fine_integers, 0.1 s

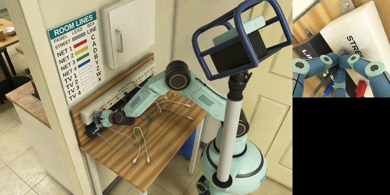R 634 289 212, 86 1 -51, 27 -86 43, 5, tips 0 -13 146, 4 2 145, -13 4 147. Base. Camera -186 913 1200, 46 -61 -64, -80 -60 -1
63404,28922,21247,24407,6699,13964,482,0,-1301,14642,407,196,14507,-1299,438,14687,0,0,0

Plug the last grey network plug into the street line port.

63614,28890,21146,24358,6646,14049,0,0,-631,14428,-93,-2,14308,-268,209,14268,1,-2,0
